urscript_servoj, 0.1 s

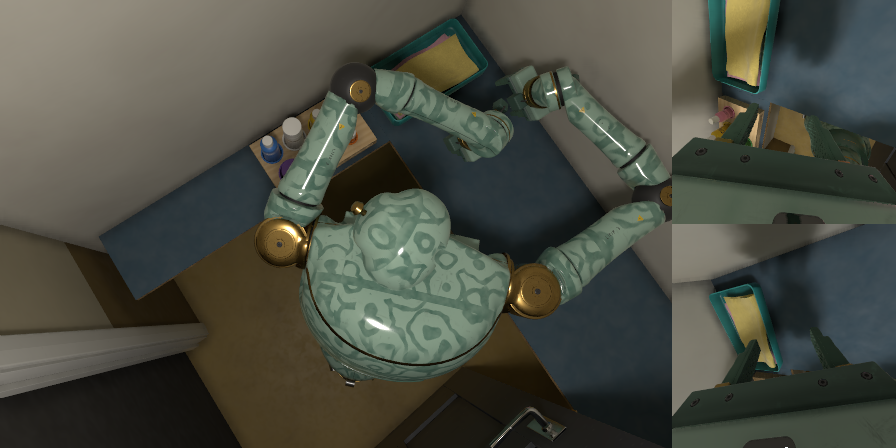R joints 104 49 -92 106 -116 85 -102, 538 -179 191, 24 24 -94, -66 -67 -34, 70. L joints 123 -9 -107 94 133 -103 85, 415 -58 193, 24 25 -94, -66 -66 -35, 69. Torso joints 286. Base. Camera -47 118 1472, 15 3 -99, 22 -98 1
servoj([1.8122, 0.8470, -1.5986, 1.8509, -2.0237, 1.4768, -1.7731]) # right
rq_move(92) # right
servoj([2.1514, -0.1553, -1.8664, 1.6424, 2.3176, -1.7951, 1.4843]) # left
rq_move(95) # left
set_torso([0.286])
set_base([0.000, 0.000, 0.0000])

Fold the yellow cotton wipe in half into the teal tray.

halt
